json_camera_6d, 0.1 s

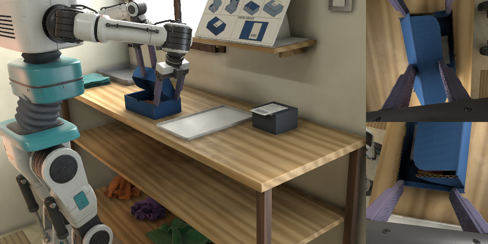R -65 -90 1702, -18 79 58, 78 -25 58, 90. L -139 -207 1760, 16 92 36, -76 35 -54, 47. Base. Camera 1350, -6 -94 -33
{"right": {"position": [-0.065, -0.090, 1.702], "rotation": [-0.601, -0.557, 0.573, 0.779, -0.249, 0.575], "gripper": 0.090}, "left": {"position": [-0.139, -0.207, 1.760], "rotation": [0.626, 0.193, -0.755, -0.763, 0.347, -0.545], "gripper": 0.047}, "base": [0.000, 0.000, 0.000]}

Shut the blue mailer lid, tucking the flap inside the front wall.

{"right": {"position": [-0.063, -0.071, 1.707], "rotation": [-0.607, -0.534, 0.589, 0.776, -0.238, 0.585], "gripper": 0.090}, "left": {"position": [-0.141, -0.190, 1.764], "rotation": [0.629, 0.217, -0.747, -0.766, 0.336, -0.548], "gripper": 0.046}, "base": [0.000, 0.000, 0.000]}
